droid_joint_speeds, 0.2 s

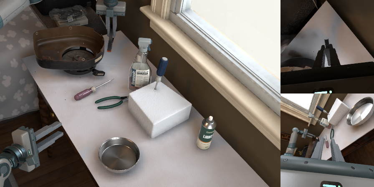R joints 50 33 -58 138 -137 48 -83, 480 90 168, 33 91 -25, 22 -33 -92, 25. L joints 101 86 -94 75 86 -95 -92, 467 775 100, 3 5 -100, 99 15 4, 15. Torso joints 495. Camera 874 -690 1160, -12 72 -69, 97 23 7

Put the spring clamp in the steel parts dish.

[-0.01, 0.46, 0.15, 0.16, 0.12, -0.19, 0.06, 0.81, -0.01, -0.08, 0.05, 0.39, 0.05, 0.36, 0.42, 1.00, -0.001]
